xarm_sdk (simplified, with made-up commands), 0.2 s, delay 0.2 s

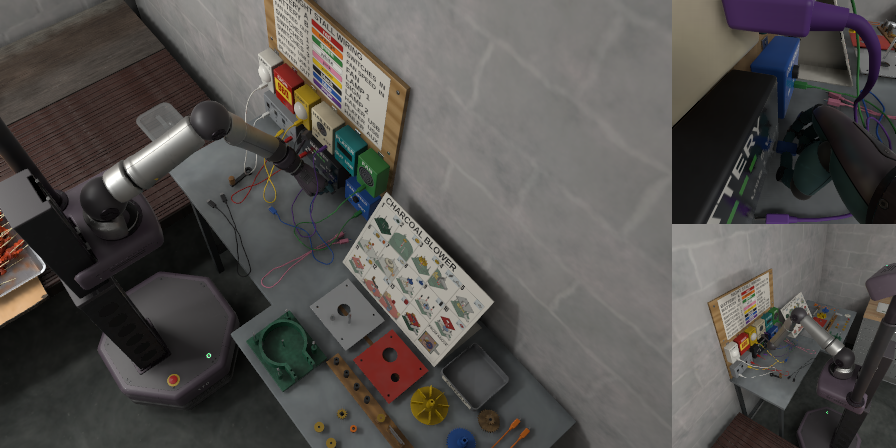R 684 -154 34, 57 -3 -82, -5 -100 0, 2, tips 14 37 104, 18 62 108, 7 45 62, -10 43 56, -22 41 51. Base. Camera 27 -1000 1634, 32 39 -87, 79 -61 1
arm.set_servo_cartesian([683.8, -154.4, 34.2, -180.0, -34.5, -3.1])
arm.set_gripper_position(16)
arm.move_thumb(13.7, 37.1, 104.3)
arm.move_index(17.7, 62.4, 108.3)
arm.move_middle(6.6, 45.4, 62.3)
arm.move_ring(-10.1, 42.7, 55.8)
arm.move_little(-21.9, 41.2, 51.2)
base.move(0.0, 0.0, 0.0)

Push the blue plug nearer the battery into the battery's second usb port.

arm.set_servo_cartesian([694.1, -148.9, 36.5, -180.1, -34.7, -2.6])
arm.set_gripper_position(0)
arm.move_thumb(19.9, 55.6, 93.4)
arm.move_index(22.8, 41.0, 95.0)
arm.move_middle(6.7, 45.4, 62.2)
arm.move_ring(-10.2, 42.9, 55.3)
arm.move_little(-21.4, 41.3, 51.4)
base.move(0.1, -0.1, 0.0)
